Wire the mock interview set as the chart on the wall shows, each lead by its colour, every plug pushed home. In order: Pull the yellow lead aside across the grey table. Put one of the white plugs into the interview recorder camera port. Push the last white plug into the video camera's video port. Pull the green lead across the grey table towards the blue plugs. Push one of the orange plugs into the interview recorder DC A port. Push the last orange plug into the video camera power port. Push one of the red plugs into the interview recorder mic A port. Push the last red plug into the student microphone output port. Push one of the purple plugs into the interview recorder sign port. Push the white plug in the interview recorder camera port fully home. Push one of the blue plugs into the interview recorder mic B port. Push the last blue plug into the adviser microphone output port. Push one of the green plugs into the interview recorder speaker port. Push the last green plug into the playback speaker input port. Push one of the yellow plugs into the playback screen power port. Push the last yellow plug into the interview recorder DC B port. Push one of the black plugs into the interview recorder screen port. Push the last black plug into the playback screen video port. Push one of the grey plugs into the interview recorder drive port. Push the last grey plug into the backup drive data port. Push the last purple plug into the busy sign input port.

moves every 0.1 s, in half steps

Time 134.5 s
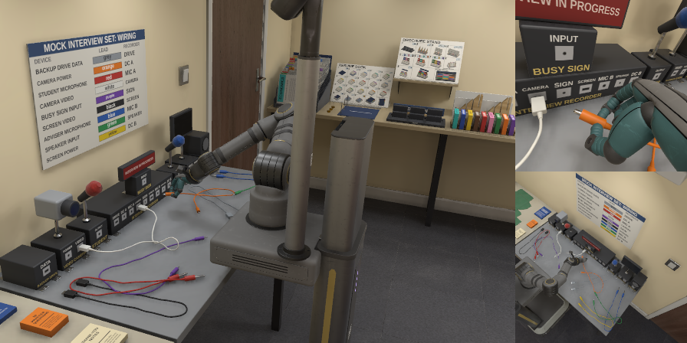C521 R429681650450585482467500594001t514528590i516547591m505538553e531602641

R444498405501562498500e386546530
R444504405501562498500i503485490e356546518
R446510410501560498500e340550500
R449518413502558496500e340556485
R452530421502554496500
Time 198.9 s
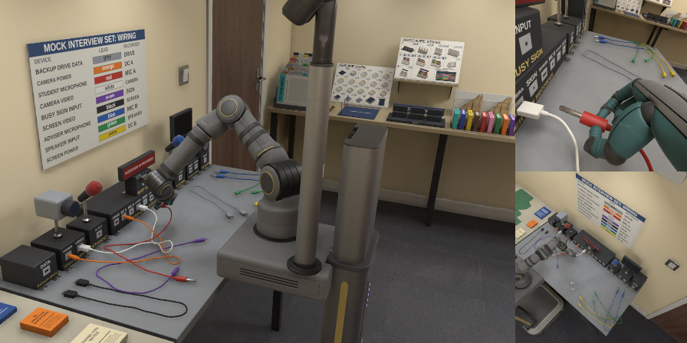C521 R425683631458586529557500582004t514526591i516546592m505537553e486591609

R466534493498448499500e507510514
R461542498500460500500
R454542504500472500500
R454534510500484500500
R462522511
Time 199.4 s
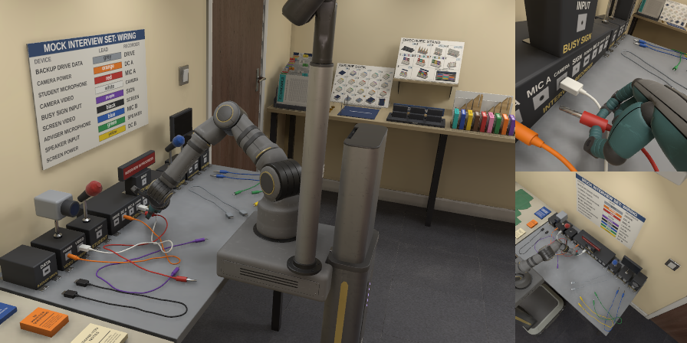C521 R415692631453586517534499594004t514526591i516546592m505537553e484596611

R476510509
hold
hold
hold
R496500505501502503500
R490500508501504503500
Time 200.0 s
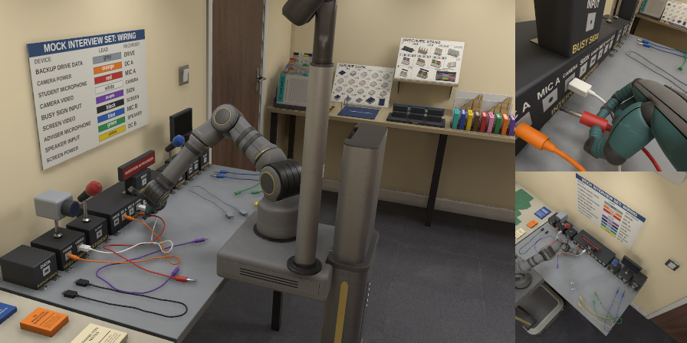C521 R413693632452586518534500594004t514526591i516546592m505537553e483599611

R485502509500506504500
R485500509500506504500
R488500508
R489500506
R489500504
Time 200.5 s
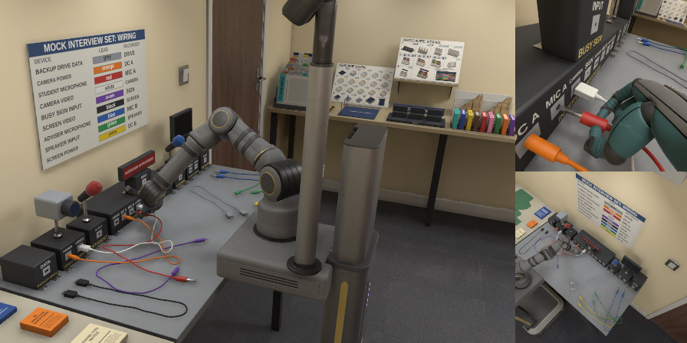C521 R410693634451585520537500593004t514526591i516546592m505537553e481601611

R492500503
R495498502
hold
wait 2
R497500503
R492500503
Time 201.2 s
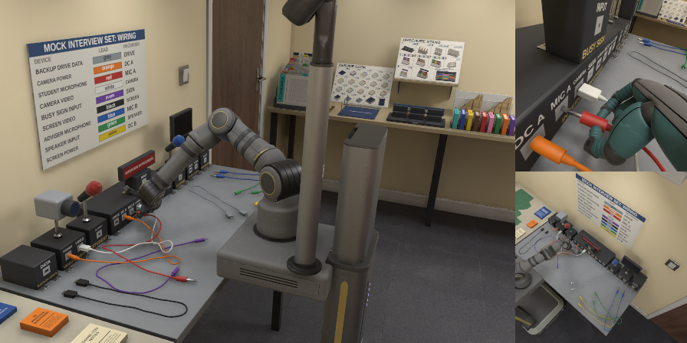C521 R408693634451585520537500593004t514526591i516546592m505537553e480601611

R487500505
R481498507
R478498510
R474498510
hold
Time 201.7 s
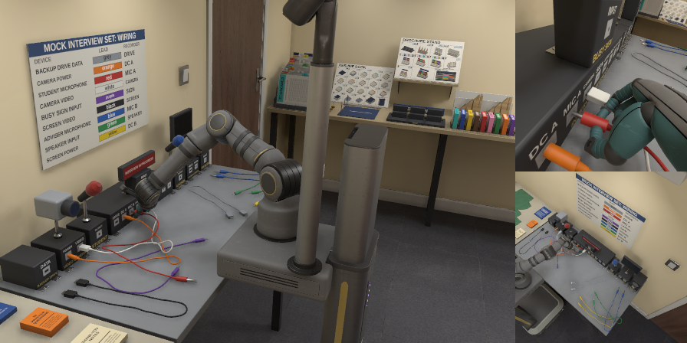C521 R405693636451585520537500593004t513526590i516546592m505537553e479604610

R487498505
R487500505
R485500504
R482500505
R480500504
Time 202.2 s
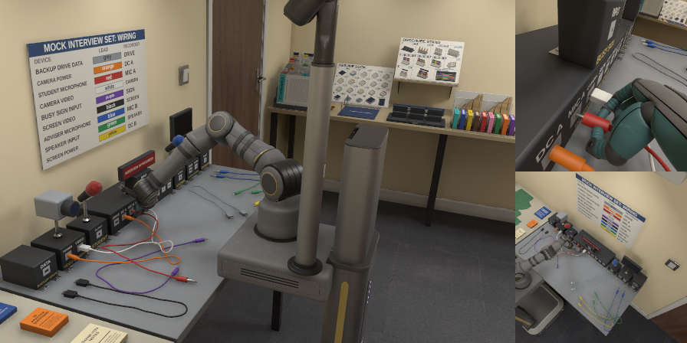C521 R404693636451585520537500593003t512526590i515546592m505537553e478604610

R480502504
R483500503
R483500503
R483500503
R484500502
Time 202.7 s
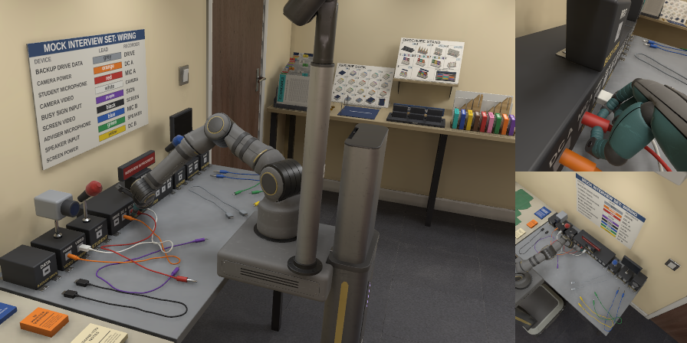C521 R402693637451585520538500593003t513526590i515547592m505537553e477606609

R481500503
R481500503
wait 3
R489500500
R496500498
R502500495
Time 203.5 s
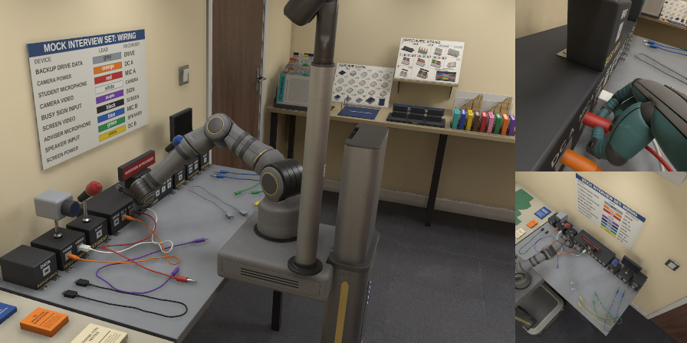C521 R401693637451585520538500593003t512527590i515547592m505537553e477605609

R507500494
hold
R504500495
hold
hold
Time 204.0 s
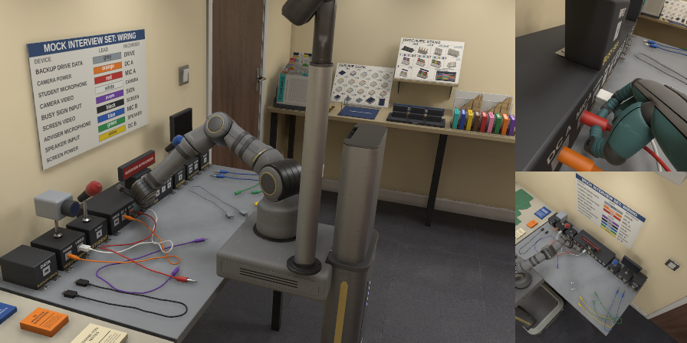C521 R402693636451585520537500593004t514526590i516547592m505537553e477605609

R500498500
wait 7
Rt501516491i504482487
Rt500508496i501490495
R503500497t500499500i500499500
Ri500501500
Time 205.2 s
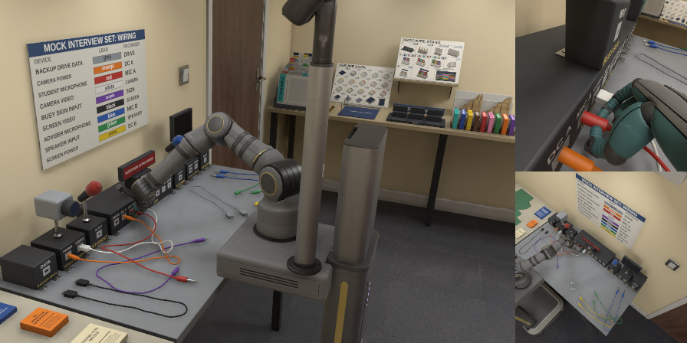C521 R402693636451585520537500593004t514526591i515548593m505537553e478605609

Rt500498500i500501499
hold
R503500499
hold
hold
R504498500t500499499i501499499
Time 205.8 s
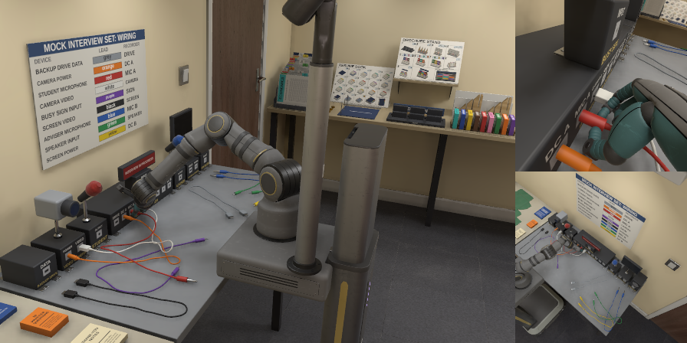C521 R403693636451585520537500593007t514524591i515549593m505537553e478604609

R510498498
R516496494
R521492492
R523478493t500504501m500499509
R523460493i499499499
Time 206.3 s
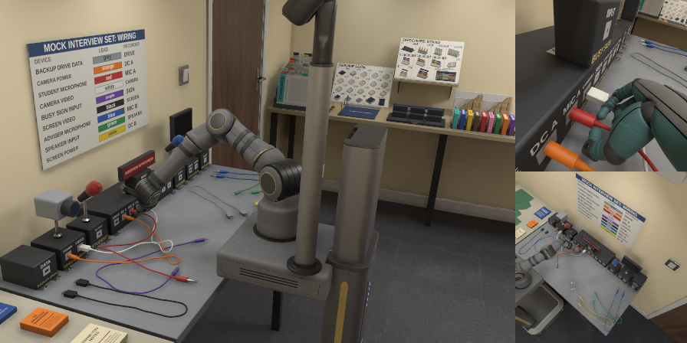C521 R406692635451585519537500593008t514523590i516549592m505537553e480601610

R519446487500490500500
R516442479500474500500i499502500
R516446470500456500500
R515452463500442500500i500502500
R514460458500436500500e564442494
